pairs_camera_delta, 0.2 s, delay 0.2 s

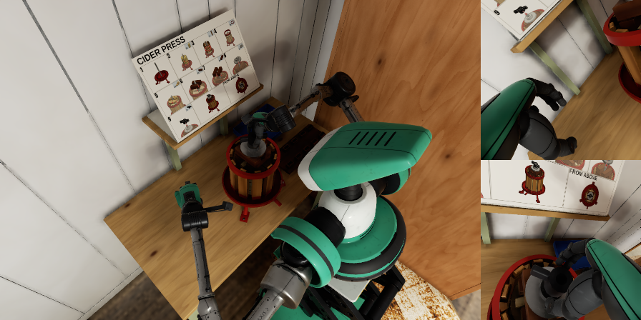R 46 -82 1055, -23 61 76, -17 -79 59, 53, tips 15 13 124, 24 81 125, 6 82 125, -10 41 60, -22 40 55. L -158 139 1034, -8 36 93, 31 90 -32, 51, tips 15 -14 124, 23 -80 126, 7 -80 125, -10 -40 66, -22 -39 60. Base. Camera 1168, -1 -60 -80

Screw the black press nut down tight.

R: position x=+0 y=-17 z=-22 grip=-3 thumb thumb_x=+0 thumb_y=+1 thumb_z=+0 index index_x=+0 index_y=-1 index_z=+0 middle middle_x=+0 middle_y=-3 middle_z=+0 ring ring_x=+0 ring_y=+0 ring_z=+5 little little_x=+0 little_y=+0 little_z=+2 | L: position x=+0 y=+0 z=+0 thumb thumb_x=+0 thumb_y=+0 thumb_z=+0 index index_x=+0 index_y=-1 index_z=+0 middle middle_x=+0 middle_y=-1 middle_z=+0 ring ring_x=+0 ring_y=+0 ring_z=+0 little little_x=+0 little_y=+0 little_z=+0
